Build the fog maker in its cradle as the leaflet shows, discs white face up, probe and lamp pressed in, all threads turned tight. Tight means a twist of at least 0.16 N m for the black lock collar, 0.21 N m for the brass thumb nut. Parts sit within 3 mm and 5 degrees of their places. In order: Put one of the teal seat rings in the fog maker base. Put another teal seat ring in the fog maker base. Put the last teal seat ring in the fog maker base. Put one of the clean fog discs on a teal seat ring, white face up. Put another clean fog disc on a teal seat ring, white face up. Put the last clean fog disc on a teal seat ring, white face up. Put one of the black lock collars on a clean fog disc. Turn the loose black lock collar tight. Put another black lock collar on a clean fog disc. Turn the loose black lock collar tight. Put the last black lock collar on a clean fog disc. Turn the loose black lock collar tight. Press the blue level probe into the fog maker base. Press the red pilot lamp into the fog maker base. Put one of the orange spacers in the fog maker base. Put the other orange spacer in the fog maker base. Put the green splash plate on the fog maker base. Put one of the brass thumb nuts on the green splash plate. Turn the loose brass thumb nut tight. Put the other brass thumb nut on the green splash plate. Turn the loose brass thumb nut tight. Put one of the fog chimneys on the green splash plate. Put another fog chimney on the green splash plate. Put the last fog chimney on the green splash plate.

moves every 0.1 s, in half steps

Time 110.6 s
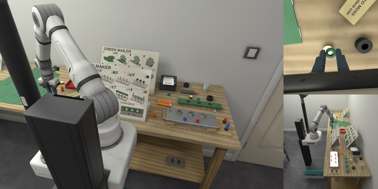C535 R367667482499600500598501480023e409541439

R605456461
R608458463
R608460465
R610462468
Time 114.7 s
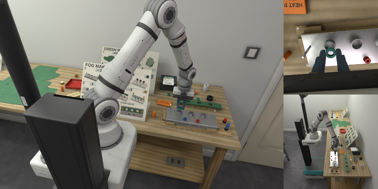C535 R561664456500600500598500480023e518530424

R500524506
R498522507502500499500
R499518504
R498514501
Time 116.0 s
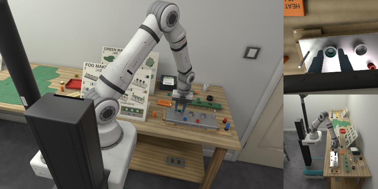C535 R561670457500600501598500480033e520534426

R500480500
R503472510500500500511
R506472529
R510482557
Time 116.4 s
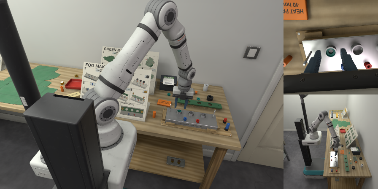C535 R562665461500600501598500480044e518532426

R508496585
R500506602
R487508608
R479508608
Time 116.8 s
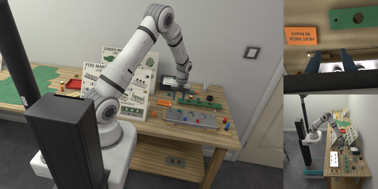C535 R562665478500600500598500480044e517537435

R477508609
R482510609
R483510609
R483508601
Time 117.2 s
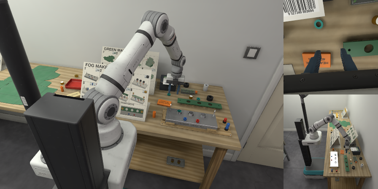C535 R557667503500600500598500480044e515545447

R484508588502502499500
R488508566
R493508541
R497508520
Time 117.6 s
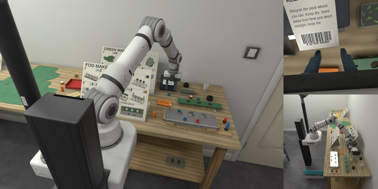C535 R555669515500600501598500479044e513553454

R498504507
hold
hold
hold
R501512502
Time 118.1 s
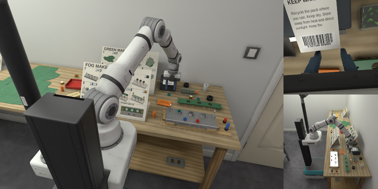C535 R554670515500600501598500479044e513553455

R499526502
R495544504
R495550506
R497546503
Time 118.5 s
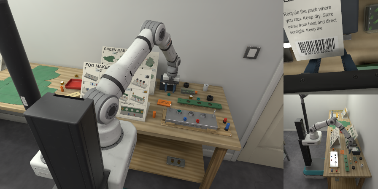C535 R554676516500600501598500479044e514558457

R499532502
hold
R500504500
hold
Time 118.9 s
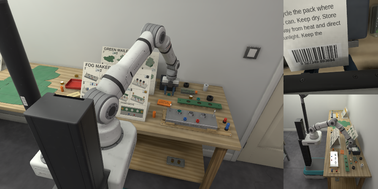C535 R554681516500600501598500479044e515561458

hold
R500498500500500500460
R500498500500500500460
R500498500500500500460
R500500500500500500463
